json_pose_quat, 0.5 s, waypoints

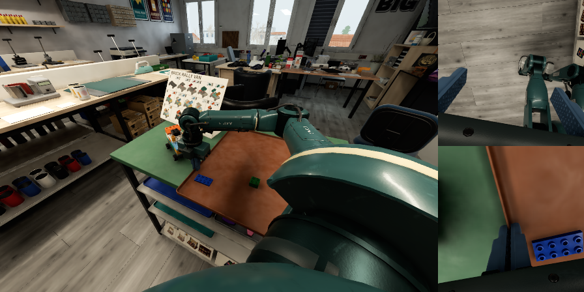R 455 -285 878, 0 0 -100, -94 -33 0, 3. L 272 332 1022, 1 0 -100, 1 -100 0, 110. Base. Head -44 37. Camera 92 -60 1298, 57 -55 -60, -69 -72 0
{"right": {"position": [0.455, -0.285, 0.878], "rotation": [0.001, -0.815, 0.579, -0.002], "gripper": 0.003}, "left": {"position": [0.272, 0.332, 1.022], "rotation": [0.002, 1.000, 0.004, 0.005], "gripper": 0.110}, "base": [0.000, 0.000, 0.000], "head": [-0.766, 0.649]}

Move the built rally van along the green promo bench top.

{"right": {"position": [0.403, -0.352, 0.879], "rotation": [-0.003, -0.815, 0.579, -0.002], "gripper": 0.000}, "left": {"position": [0.272, 0.331, 1.022]}}
